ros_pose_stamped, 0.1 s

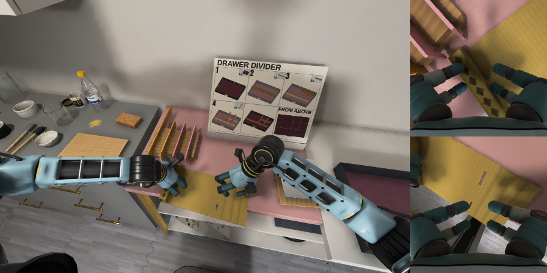R 391 -22 55, -12 34 -93, 32 -88 -36, 26, tips 19 -21 109, 19 21 109, -19 21 109, -19 -22 109. L 432 176 18, 42 -19 -89, -66 -73 -16, 41, tips 19 28 113, 19 -29 113, -19 -28 112, -19 28 112. Base. Head 10 49. Camera 130 14 619, 65 11 -75, 17 -99 0
right_pose: {position: {x: 0.3910, y: -0.0222, z: 0.0553}, orientation: {x: -0.968, y: -0.169, z: 0.033, w: 0.181}}
right_gripper: {position: 0.0264}
right_thumb: {thumb_x: 0.0186, thumb_y: -0.0215, thumb_z: 0.1091}
right_index: {index_x: 0.0186, index_y: 0.0212, index_z: 0.1086}
right_middle: {middle_x: -0.0186, middle_y: 0.0213, middle_z: 0.1086}
right_ring: {ring_x: -0.0186, ring_y: -0.0216, ring_z: 0.1089}
left_pose: {position: {x: 0.4315, y: 0.1761, z: 0.0182}, orientation: {x: 0.899, y: -0.367, z: 0.238, w: 0.008}}
left_gripper: {position: 0.0412}
left_thumb: {thumb_x: 0.0186, thumb_y: 0.0283, thumb_z: 0.1126}
left_index: {index_x: 0.0186, index_y: -0.0291, index_z: 0.1132}
left_middle: {middle_x: -0.0186, middle_y: -0.0276, middle_z: 0.1119}
left_ring: {ring_x: -0.0186, ring_y: 0.0279, ring_z: 0.1122}
base: {forward: 0.0000, left: 0.0000, turn_left: 0.000}
head: {pan: 0.173, tilt: 0.848}

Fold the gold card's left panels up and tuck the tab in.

right_pose: {position: {x: 0.3914, y: -0.0230, z: 0.0548}, orientation: {x: -0.970, y: -0.162, z: 0.032, w: 0.179}}
right_gripper: {position: 0.0267}
right_thumb: {thumb_x: 0.0186, thumb_y: -0.0214, thumb_z: 0.1094}
right_index: {index_x: 0.0186, index_y: 0.0215, index_z: 0.1088}
right_middle: {middle_x: -0.0186, middle_y: 0.0217, middle_z: 0.1088}
right_ring: {ring_x: -0.0186, ring_y: -0.0221, ring_z: 0.1091}
left_pose: {position: {x: 0.4317, y: 0.1761, z: 0.0176}, orientation: {x: 0.900, y: -0.366, z: 0.238, w: 0.008}}
left_gripper: {position: 0.0406}
left_index: {index_x: 0.0186, index_y: -0.0279, index_z: 0.1130}
left_middle: {middle_x: -0.0186, middle_y: -0.0295, middle_z: 0.1117}
left_ring: {ring_x: -0.0186, ring_y: 0.0280, ring_z: 0.1123}
